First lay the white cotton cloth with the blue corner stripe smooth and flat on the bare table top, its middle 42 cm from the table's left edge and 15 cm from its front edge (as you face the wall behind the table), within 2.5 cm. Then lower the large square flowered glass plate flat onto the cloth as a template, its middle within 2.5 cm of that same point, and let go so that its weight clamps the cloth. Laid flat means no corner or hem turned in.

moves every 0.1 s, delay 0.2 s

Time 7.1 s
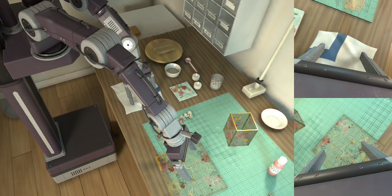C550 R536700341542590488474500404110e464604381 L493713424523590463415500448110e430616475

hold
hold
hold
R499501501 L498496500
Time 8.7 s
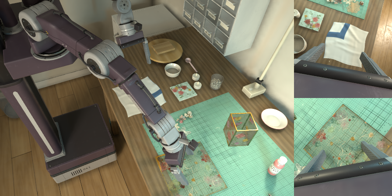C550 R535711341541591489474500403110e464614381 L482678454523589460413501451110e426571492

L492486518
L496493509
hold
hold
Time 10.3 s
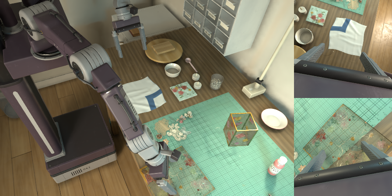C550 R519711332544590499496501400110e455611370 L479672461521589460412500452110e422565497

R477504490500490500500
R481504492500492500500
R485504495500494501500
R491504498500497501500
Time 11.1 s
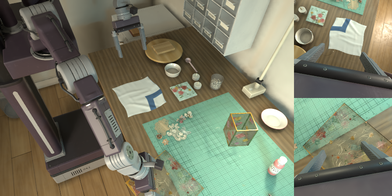C550 R509712327546589507513501401110e448615365 L479672461521589460412500452110e422565497

R497478500489498496500
R493475503486497495488
R488482505485497495500
R485492506487497496500
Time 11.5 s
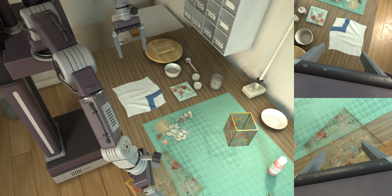C550 R508705327550586496516486402110e448599366 L479672460521589460412500452110e422565497

R482498507488497497500
R481499507487497496491
R481498507485497495484
R480497506483497495500
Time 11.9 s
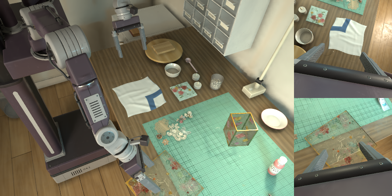C550 R501703329556581482518467407090e446591366 L479672460521589460412500452110e422565497

R478496506482497495491
R477496506482497495500
R477496506482496494493
R479496507482496494500
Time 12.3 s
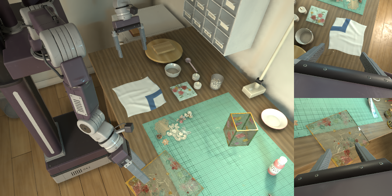C550 R492702332563570466518444419073e444591365 L479672461521589460412500452110e422565497

R480497508482496494495
R483499507482496494500
R486501505482496493500
R491505503482496493500
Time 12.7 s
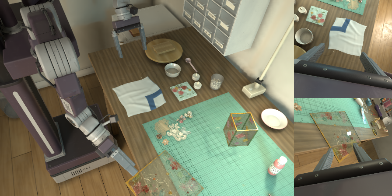C550 R484701335570554453517424438061e439601360 L479672461521589460412500452110e422565497

R495509502482496493497
R498512502482496493500
R499513501482497493500
R499513502482497493500
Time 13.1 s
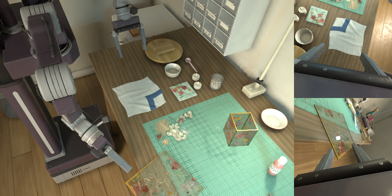C550 R481704335577534446512409461058e434620358 L479672460521589460412500452110e422565497

R498513502483496494500
R498513502483496494500
R499512502484497495500
R499510502487498496500
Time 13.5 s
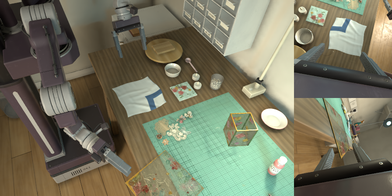C550 R481710336582512444504401486058e428640362 L479672461521589460412500452110e422565497

R499506502492498497500
R499502502496499499500
R499500501
R500500501500500500500
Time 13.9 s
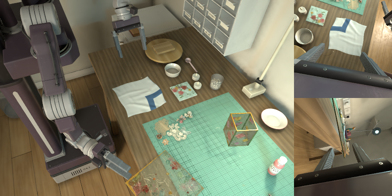C550 R480713336584500446500400500058e425650367 L479672461521589460412500452110e422565497

hold
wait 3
R499498500
hold
R499498501
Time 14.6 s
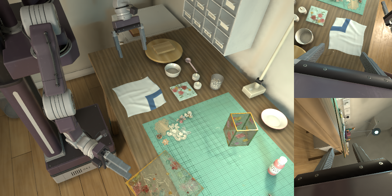C550 R480714336584500446500400500058e425650367 L479672460521589460412500452110e422565497

hold
hold
R502499500500500500495
R505499498500500500487
R510499495
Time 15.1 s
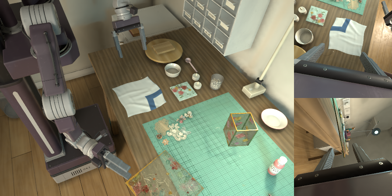C550 R481713336584500446500400500058e425650367 L479672460521589460412500452110e422565497

R513499492500500500479
R515499492
R515499492500500500476
R511499494
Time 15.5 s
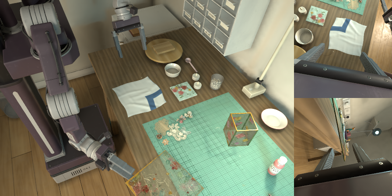C550 R486713333584500446500400500041e429650369 L479672460521589460412500452110e422565497

R506499497
R503499499
hold
hold
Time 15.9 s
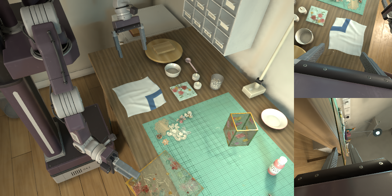C550 R490713331584500446500400500034e431650370 L479672461521589460412500452110e422565497

R499499501500500500466
hold
hold
hold
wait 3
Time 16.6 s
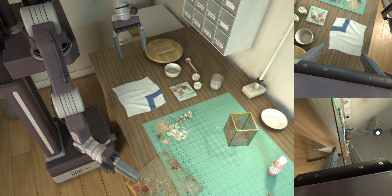C550 R490713331584500446500400500014e432650370 L479672461521589460412500452110e422565497

hold
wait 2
R499495501500499501500
R500489501500498501500
R500479501500496501500
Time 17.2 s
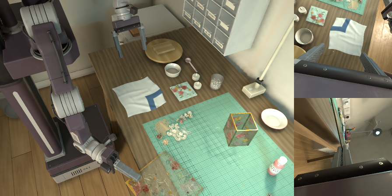C550 R490713331584500446500400500003e431649369 L479672461521589460412500452110e422565497

R500471503499494500500
R499471512499491499500
R498477522500488499500
R497485532500485500500
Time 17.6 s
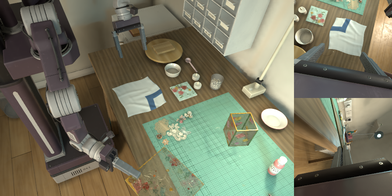C550 R490705333588504452504400499003e430638362 L479672460521589460412500452110e422565497

R496491539500483500500
R495494543500483500500
R495494544500483501500
R495494544500482501500
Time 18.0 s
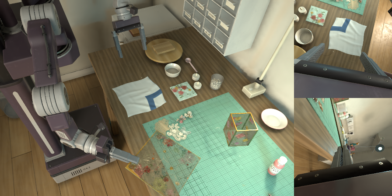C550 R488701349597508477508400499003e423632358 L479672460521589460412500452110e422565497

R494495544501482501500
R494495544501482501500
R494495544501483501500
R493495545501482502500
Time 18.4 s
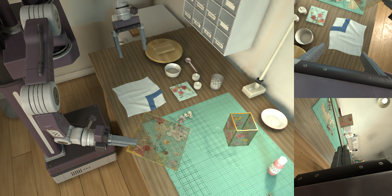C550 R486699365599512500512401501003e419628355 L479672460521589460412500452110e422565497

R493495545501482502500
R493494544501482501500
R492495545502482501500
R492495545502482501500
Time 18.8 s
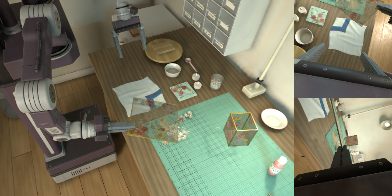C550 R482698386594517530517401504003e420624355 L479672460521589460412500452110e422565497

R492495544502482502500
R491496544501482502500
R491497542502483502500
R493503531502486501500
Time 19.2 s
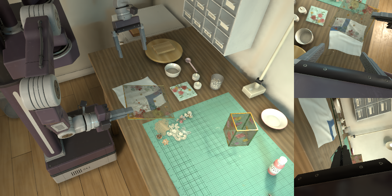C550 R479697402584520551520402507003e426620355 L479672460521589460412500452110e422565497

R495510519502489500500
R497513509501493500500
R498511503501497500500
R499505501
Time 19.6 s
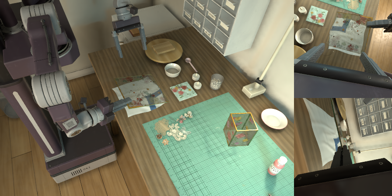C550 R477700413571522567520403510003e432623358 L479672461521589460412500452110e422565497

hold
hold
hold
R500501499502500497500
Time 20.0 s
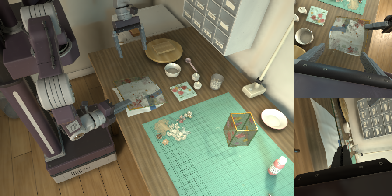C550 R477702413570522567521403510003e432624358 L479672461521589460412500452110e422565497

R501504498503499496500
R500505499
R500503500500500500524
R499501501
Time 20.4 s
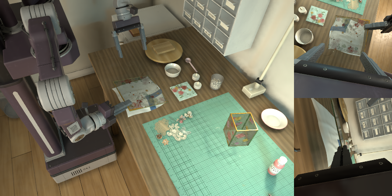C550 R477704413570519569518402509003e432628359 L479672461521589460412500452110e422565497

hold
hold
hold
R500499501499500501500
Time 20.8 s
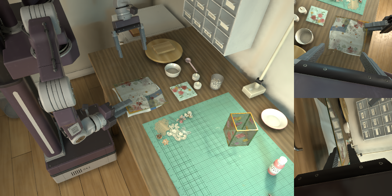C550 R477705413570519568518402509028e432629359 L479672461521589460412500452110e422565497

R500500501498500504500
R500501501495500508500
R500502501494500512500
R500503501493500514500
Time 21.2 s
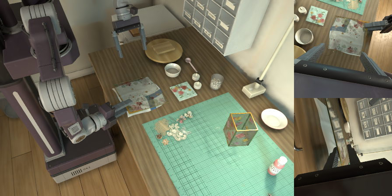C550 R477705413570523568522403511028e433625359 L479672460521589460412500452110e422565497

R500503501492500515500
R499503501492500516500
R499503501492500516500
R498503500493500515500
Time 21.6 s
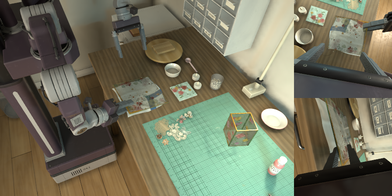C550 R477707413563545564541412522028e441612360 L479672460521589460412500452110e422565497

R497502500493499513500
R494500498
R491499497499500502500
R490499495
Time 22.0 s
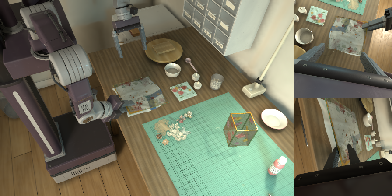C550 R477708413551563558558424531027e447602365 L479672461521589460412500452110e422565497

R489499495500500500500
R489499496
R490497495500500500514
R493489489
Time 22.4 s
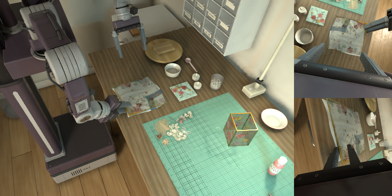C550 R472708410551563558559425530027e442602362 L479672460521589460412500452110e422565497

R494479481500500500532
R495471476
R496468475500499500515
R497468476
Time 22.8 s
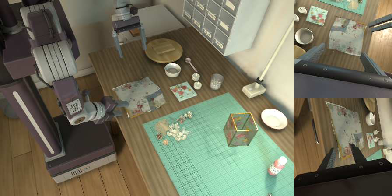C550 R470702404551564558559425530059e436594360 L479672461521589460412500452110e422565497

R498470477500500500505
R499477483
R499486490
R499493496
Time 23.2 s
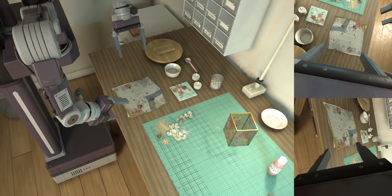C550 R469690394551564557559425531080e431582362 L479672461521589460412500452110e422565497

hold
hold
hold
hold
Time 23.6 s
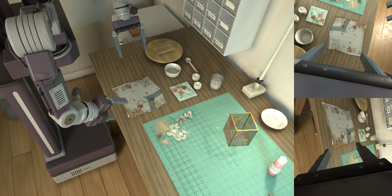C550 R469687392551564558559425531080e430581362 L479672460521589460412500452110e422565497

hold
hold
hold
hold
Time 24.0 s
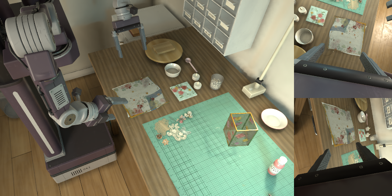C550 R469687392551564558559425531080e430581362 L479672461521589460412500452110e422565497

hold
hold
hold
hold
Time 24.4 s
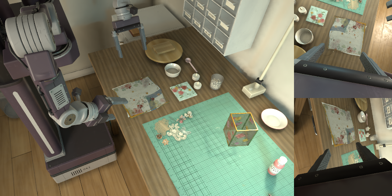C550 R469687392551564558559425531080e430581362 L479672460521589460412500452110e422565497

done
